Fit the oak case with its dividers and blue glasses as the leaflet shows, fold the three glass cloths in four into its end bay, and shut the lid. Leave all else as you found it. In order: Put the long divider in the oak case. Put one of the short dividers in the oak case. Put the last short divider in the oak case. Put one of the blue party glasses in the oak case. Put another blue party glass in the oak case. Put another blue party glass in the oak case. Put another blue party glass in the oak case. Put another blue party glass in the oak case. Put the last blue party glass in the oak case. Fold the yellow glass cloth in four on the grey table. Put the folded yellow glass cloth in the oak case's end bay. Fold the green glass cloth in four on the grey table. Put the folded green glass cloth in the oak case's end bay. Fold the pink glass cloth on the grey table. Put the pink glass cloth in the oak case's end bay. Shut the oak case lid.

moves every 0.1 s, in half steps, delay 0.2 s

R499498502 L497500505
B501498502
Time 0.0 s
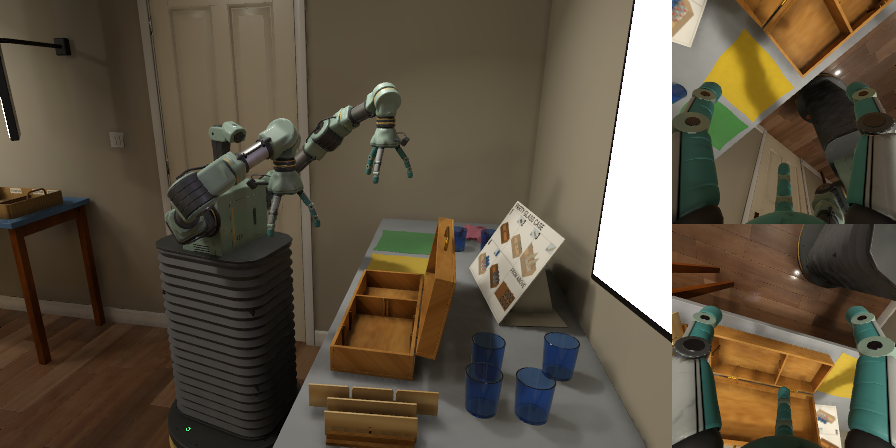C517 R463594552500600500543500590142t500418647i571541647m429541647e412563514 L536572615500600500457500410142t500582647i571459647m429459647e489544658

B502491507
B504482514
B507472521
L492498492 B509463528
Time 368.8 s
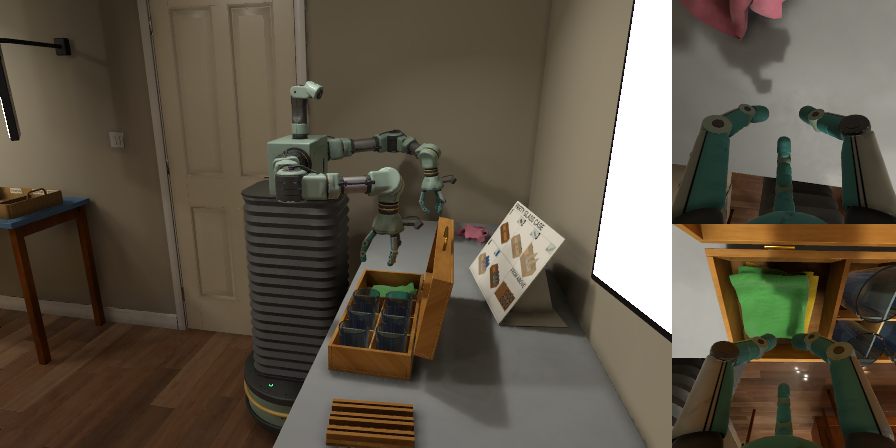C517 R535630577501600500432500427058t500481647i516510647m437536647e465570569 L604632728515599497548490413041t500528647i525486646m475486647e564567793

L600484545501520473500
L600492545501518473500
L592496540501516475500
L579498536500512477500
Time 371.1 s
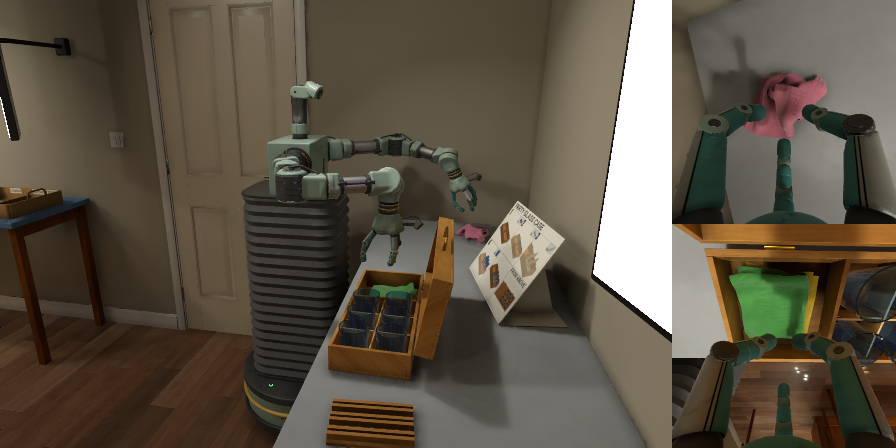C517 R536630577501600500432500427058t500481647i516510647m437536647e465570569 L644635741544590497500497400048t500532647i528484646m472484647e565572787

L541532505527534492500
L537530504525532493500
L532526503521528494500
L524520504515522496500
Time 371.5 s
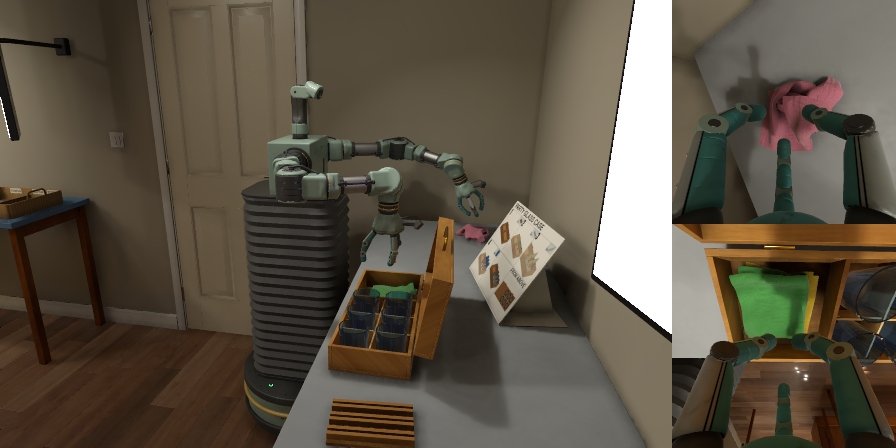C517 R535630577501600500432500427058t500481647i516510647m437536647e465570569 L652640741547588502482512402048t500532647i528484646m472484647e567576780

L518512503512516497500
hold
hold
hold
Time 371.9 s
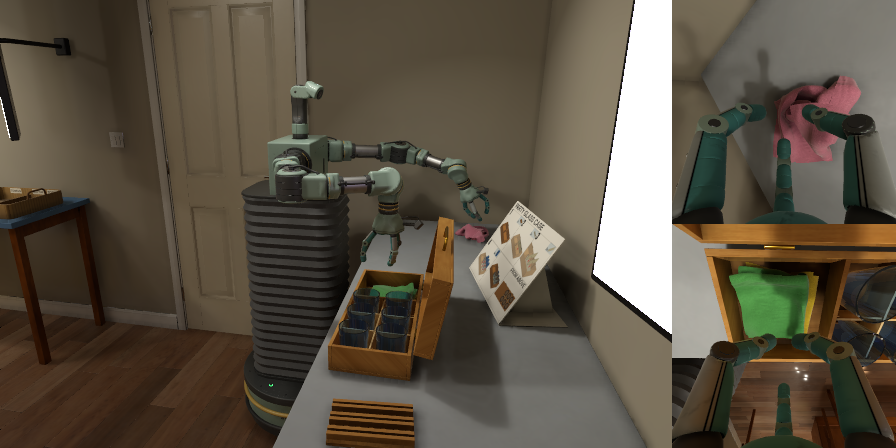C517 R535630577501600500432500427058t500481647i516510647m437536647e465570569 L656644741549587504471521407048t500532647i528484646m472484647e567578775

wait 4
L495498505
hold
hold
hold
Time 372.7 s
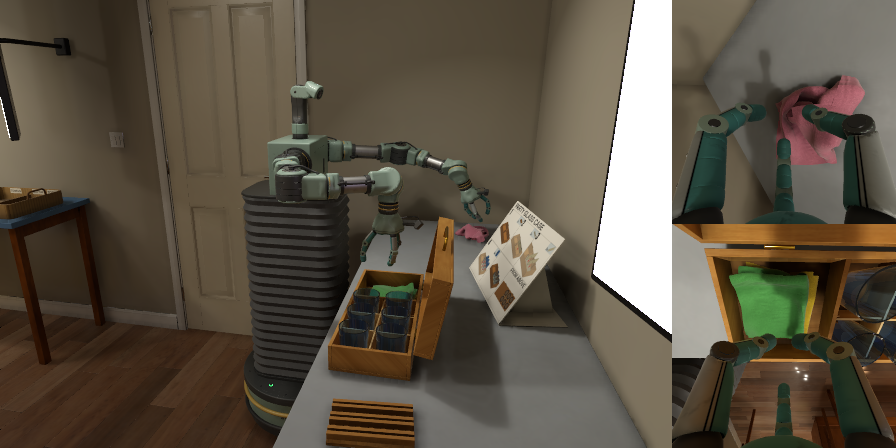C517 R535630577501600500432500427058t500481647i516510647m437536647e465570569 L656644742550587504470522407048t500532647i528484646m472484647e567578775

hold
L497498503498500499500t500504500i504498500m496498500
L499502502494500500500t500506500i506497500m494497500
L499508504485502500500t500506500i505497500
L499514504479502500500
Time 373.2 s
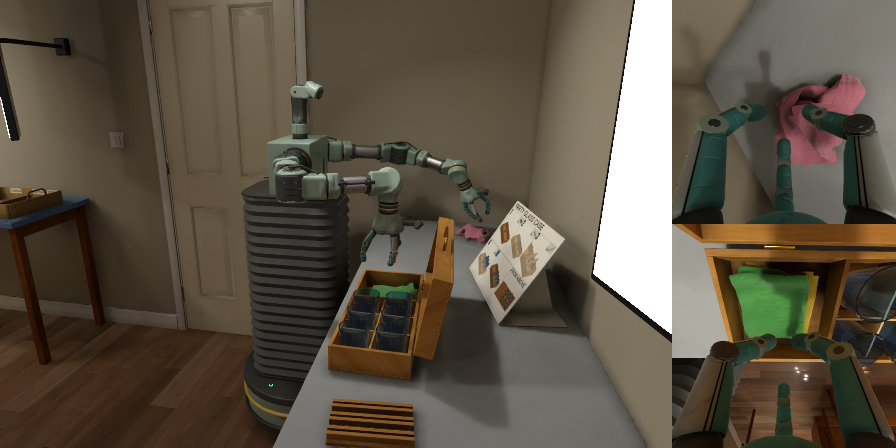C517 R535630577501600500432500427058t500481647i516510647m437536647e465570569 L656644742550587504470522407051t500534647i529483647m471483647e567579776

R499496502 L498520507471504500500
L498526509466504499500
L498528509466504499500
L500526508470504498500
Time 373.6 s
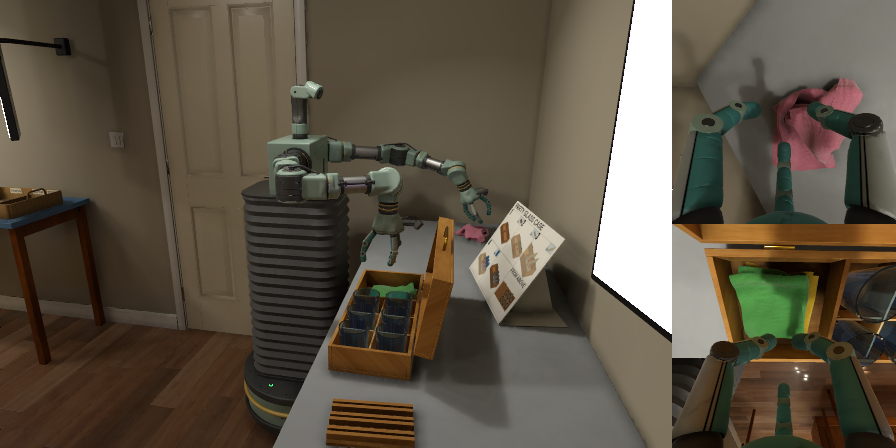C517 R535630577501600500432500427058t500481647i516510647m437536647e465570569 L657646742550587496469513406061t500539647i533481647m467481647e566581779

L500524506479504500500
L498522507487502499500
L497522503
L496520501
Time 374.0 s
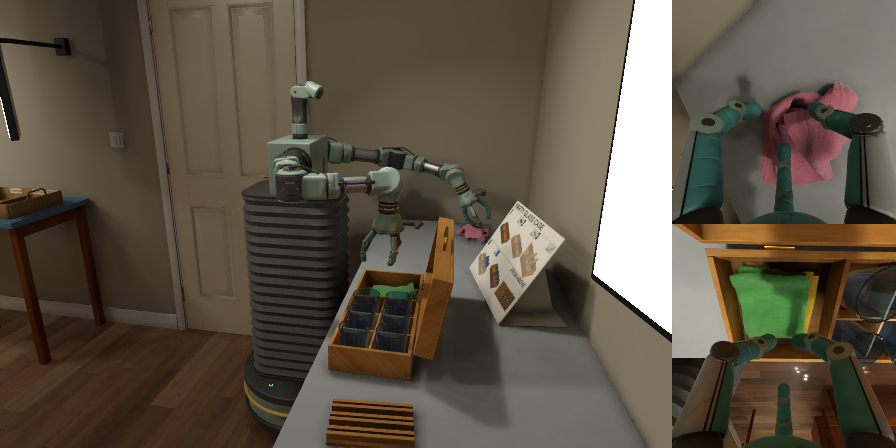C517 R536630577501600500432500427058t500481647i516510647m437536647e465570569 L657652742549585480467497406061t500539647i533481647m466481647e565588784

L496518501
L496516501
L497512503
hold
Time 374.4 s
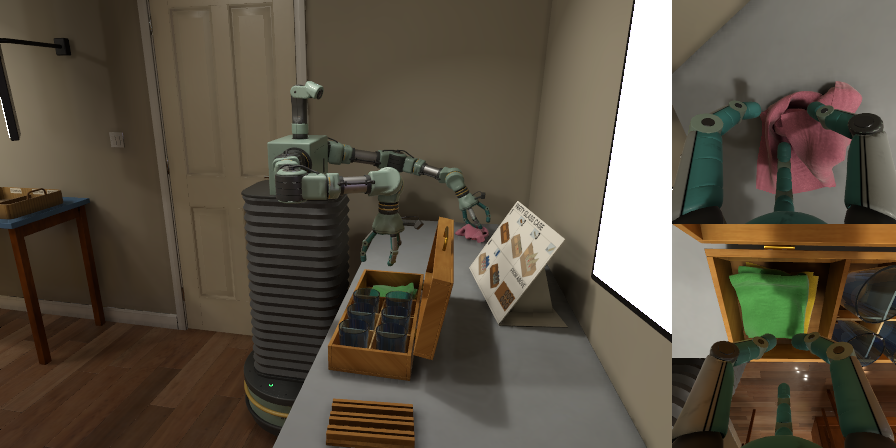C517 R536630577501600500432500427058t500481647i516510647m437536647e465570569 L657655742549584478467495406061t500539647i533481647m466481647e564590784

L497502503
hold
hold
hold
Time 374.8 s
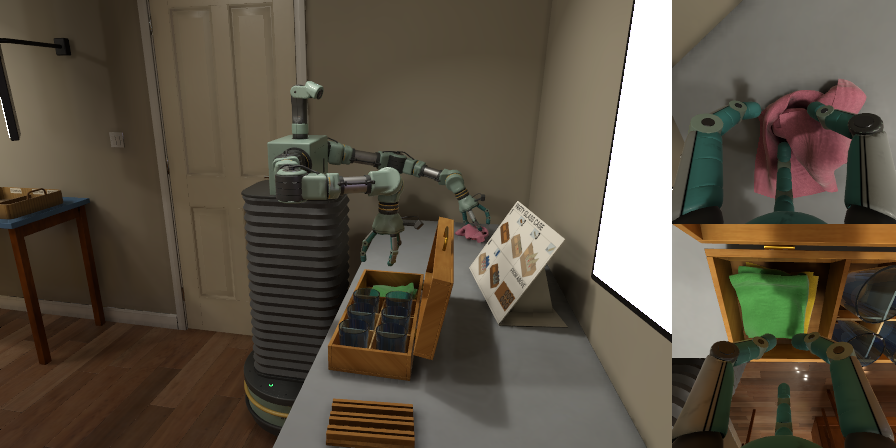C517 R536630577501600500432500427058t500481647i516510647m437536647e465570569 L657657743550584478467496406061t500539647i533481647m466481647e564591783

Lt500491500m509505500
Lt500485501m510505501
Lt500485501m510505501
Lt500488500m511506500
Lm509505499
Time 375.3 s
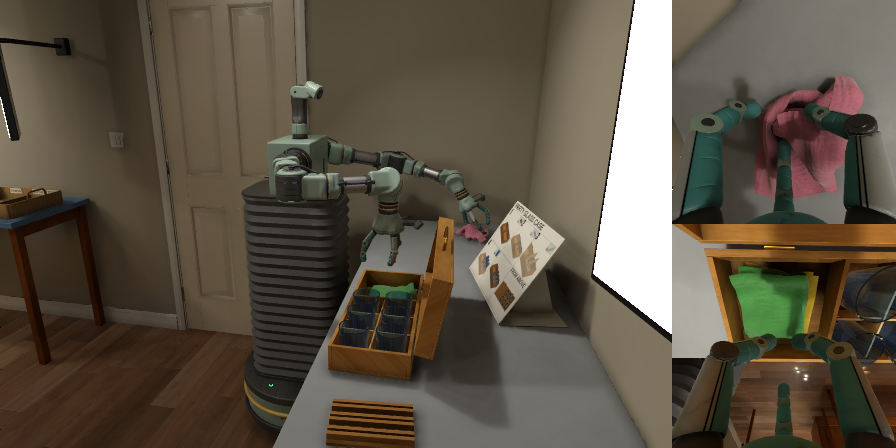C517 R536630577501600500432500427058t500481647i516510647m437536647e465570569 L657657743550584478467496406049t500528647i533481647m473485648e564591783

hold
hold
hold
hold
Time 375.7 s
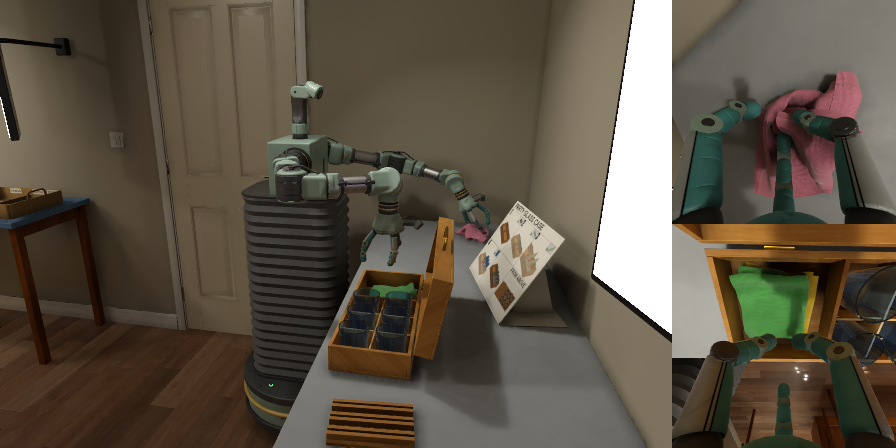C517 R536630577501600500432500427058t500481647i516510647m437536647e465570569 L657657743550584478467496406036t500519647i533481647m483490647e564591783

Lt500482495m513508495
Lm514508494
Lt500482494m514508494
Lm511507494
hold
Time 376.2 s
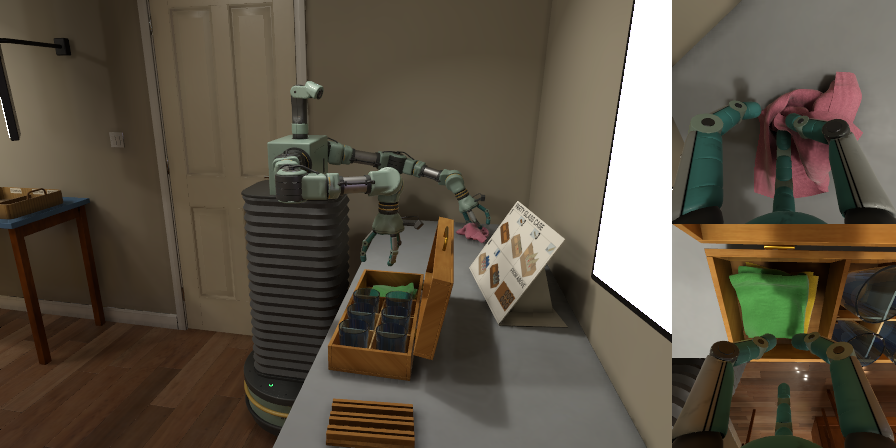C517 R536630577501600500432500427058t500481647i516510647m437536647e465570569 L657657743550584478467496406021t500507644i533481647m491494644e564591783

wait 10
L496494501
L494490502
L492484502
L492478502
L490472503498500499500
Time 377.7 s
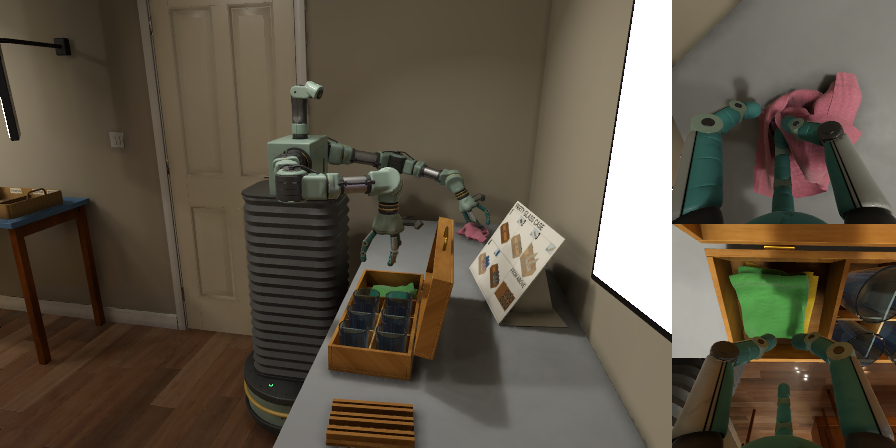C517 R536630577501600500432500427058t500481647i516510647m437536647e465570569 L657657742550584478467496406020t500505644i533481647m492492645e564591783

L490466503
L488460501
L485454500
L484446501499496498500
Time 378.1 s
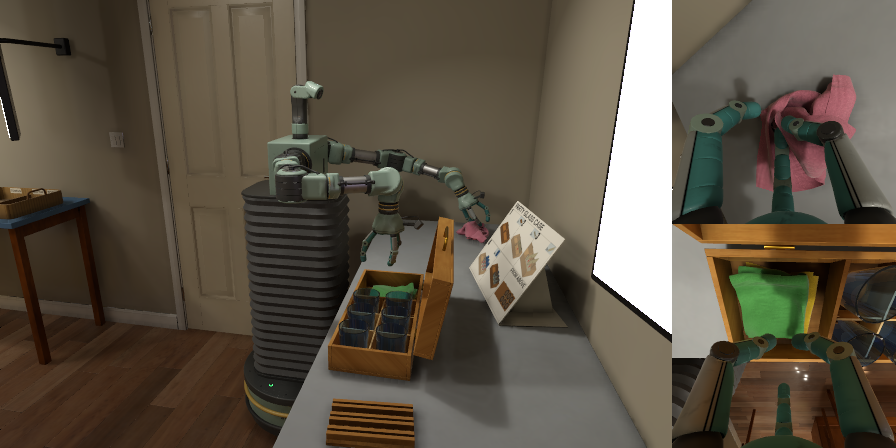C517 R536630577501600500432500427058t500481647i516510647m437536647e465570569 L656653743550584478467495406020t500505644i533481647m492492645e564588787

L479442498499494498500
L477436498499492498500
L474430497498492499500
L474428497498492499500
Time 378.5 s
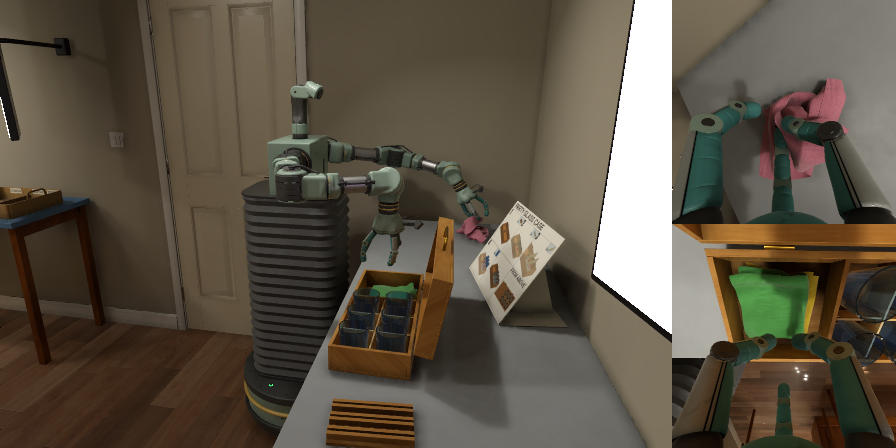C517 R536630577501600500432500427058t500481647i516510647m437536647e465570569 L654645742551583479468495405020t500505644i533481647m492492645e564582792

L474430497499490498500
L476434496499492498500
L479442498499492498500
L483454499499494498500
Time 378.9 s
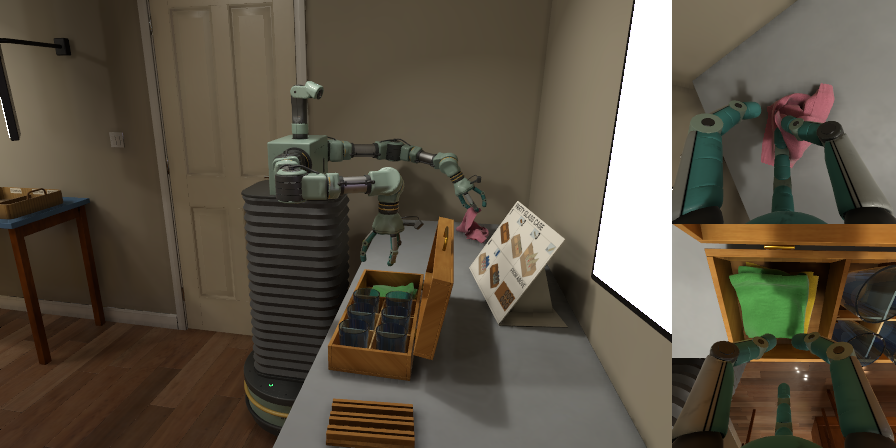C517 R535630577501600500432500427058t500481647i516510647m437536647e465570569 L651635742553583480472495404020t500505644i533481647m492492645e563577795

L487468499
L492480502
hold
hold
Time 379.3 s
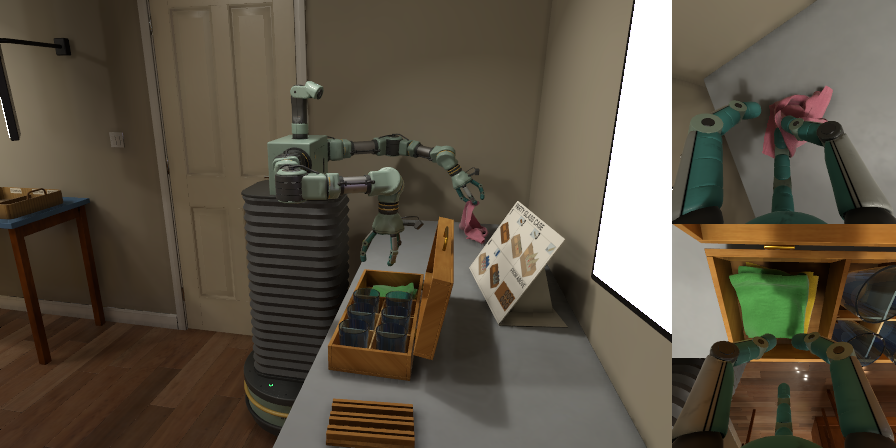C517 R535630577501600500432500427058t500481647i516510647m437536647e465570569 L648628741554582482476495403020t500505644i533481647m492492645e562572797

hold
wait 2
R500494508500504500500t500486501i515508500m530483501 L496490501498500499500
R503492518500506500500t500481500i517509500m531483500 L496478501498498499500
R508488535500514500500 L494458500495498497500
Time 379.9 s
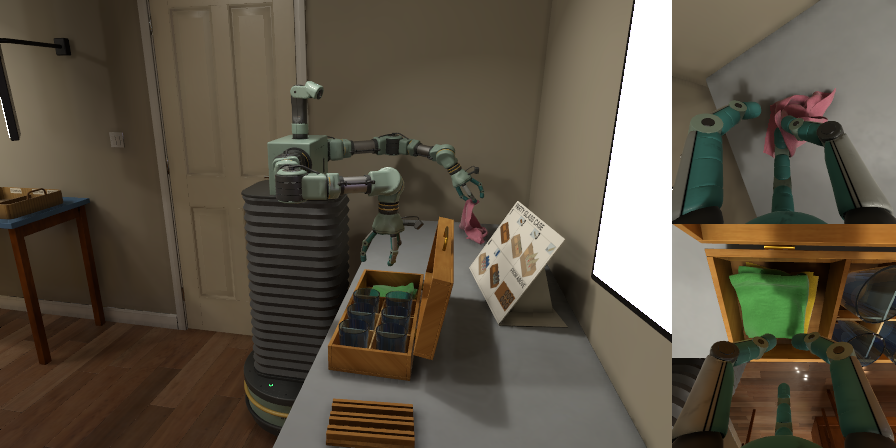C517 R536630577500600500432500427058t500479647i518511647m441534648e465570569 L648626741554582482476495403020t500505644i533481647m492492645e562572798

R513486553500520500500m510494498 L489438497493496496500
R516482570500528500500 L486418496490496494500
R521478583500534500500 L484404494488496493500
R522474593500538500500 L484396494487496491500
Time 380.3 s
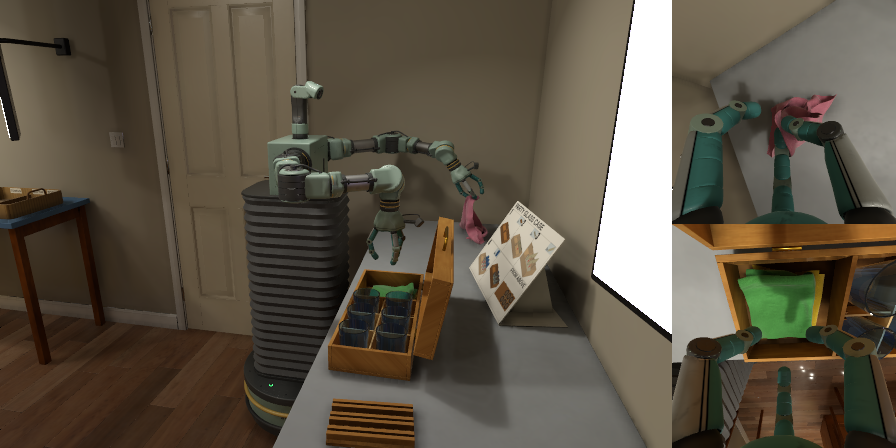C517 R538629584500600500425500434060t500462647i533519647m467519647e468570570 L647619740556580480478492403020t500505644i533481647m492492645e561568800

R525474597501538502500 L482392495485494492500
R526474599501540502500 L481392491485494492500
R525474597501540502500e571488522 L478394489486494494500
R526476592502540499500e567486523 L471396485486496494500
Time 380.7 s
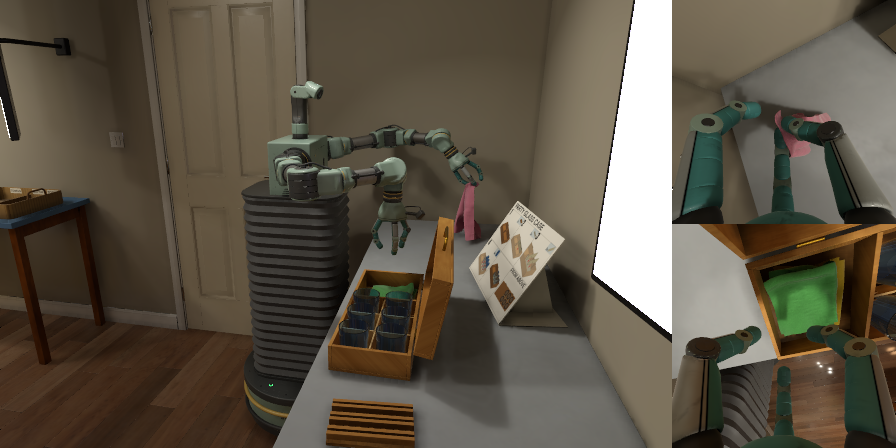C517 R541626596500600500415500448060t500462647i533519647m467519646e474569571 L645605739560577477479487403020t500505644i533481647m492492645e560563802

R528476584502540499500e567492525 L465398481484496494500
R529480573502540499500e563494526 L461400478483498492500
R530482562500540500500e561496526 L457402475483498492500
R531488551500540500500e557502525 L457404475483498492500
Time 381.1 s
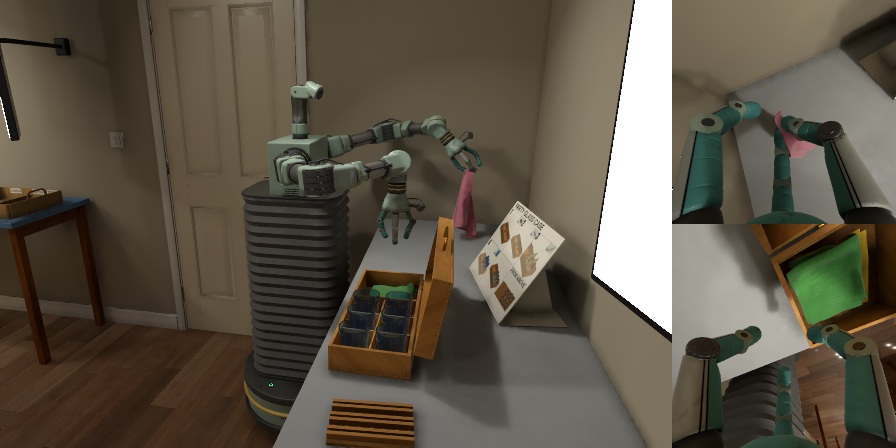C517 R546622612500600500404500470060t500462647i533519647m467519646e486567575 L641586736564572471481478404020t500505644i533481647m492492645e557555805

R533488545500540500500 L456406471484496494500
R534490540500540500500 L451414466486498494500
R536490538500540500500 L444430458488498495500
R534490538500540500500 L438450449
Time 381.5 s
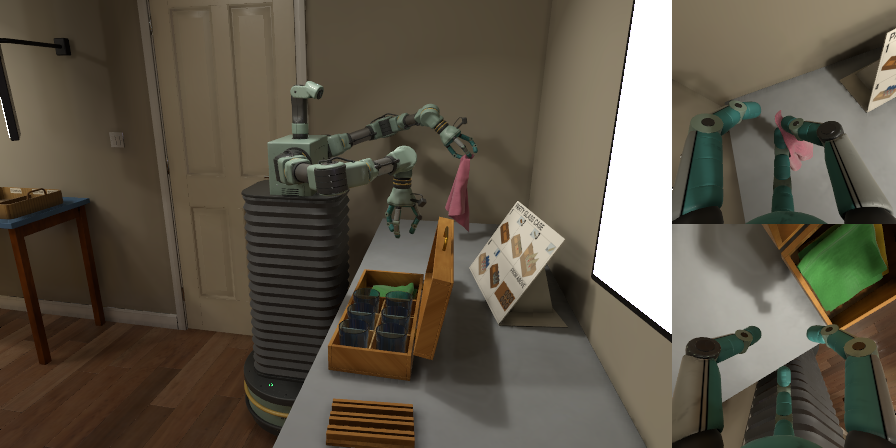C517 R552620619500600500400500492060t500462647i533519647m467519646e494567579 L634572732567566466482471406020t500505644i533481647m492492645e555550807

R534490538500540500500 L431466440
R534490538499538498500 L427482433498500499500
R533490536499538498500 L422490429
R536488538499540498500 L421496427
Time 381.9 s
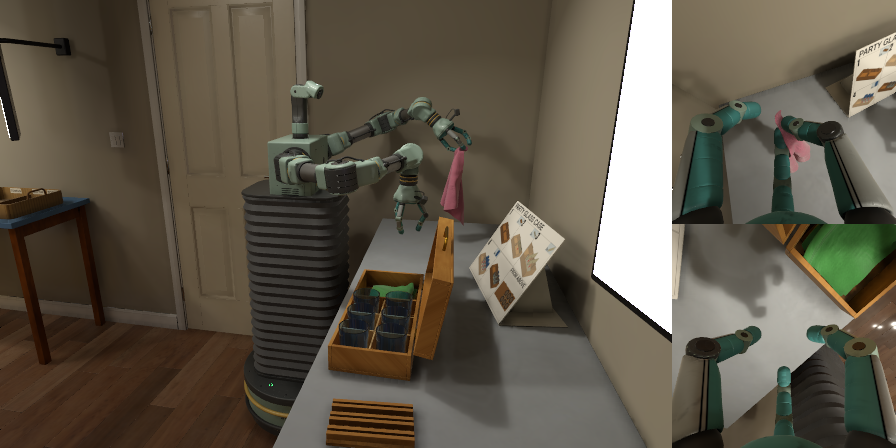C517 R558619625499600500401499514060t500462647i533519647m467519646e502567583 L624565723568564464482468407020t500505644i533481647m492492645e554546805

R536488538500540500500 L419498425
R534488538500540500500 L419498425
R533490536500538500500 L421498427
R530490533500536500500 L425498432
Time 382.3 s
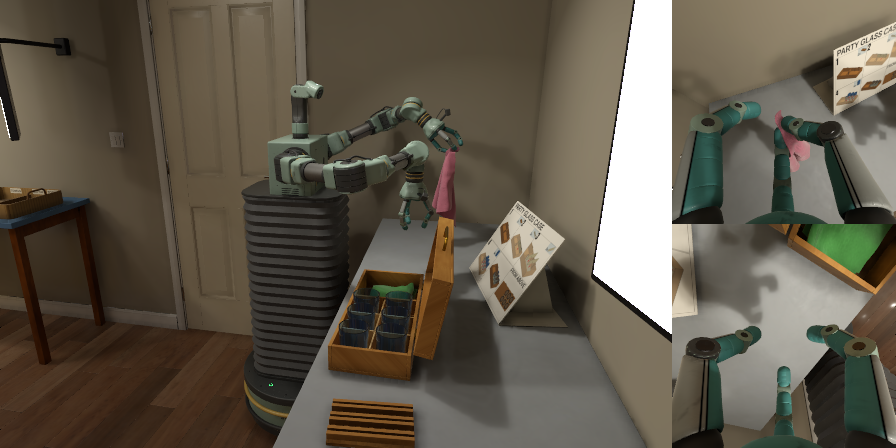C517 R564618631500600500406500535060t500462647i533519647m467519646e508568588 L612565711568564464482467407020t500505644i533481647m492492645e555542799

R527492530500530500500 L433496440
R519492524500524500500 L448498455
R511494518499516498500 L462498469
L479498483
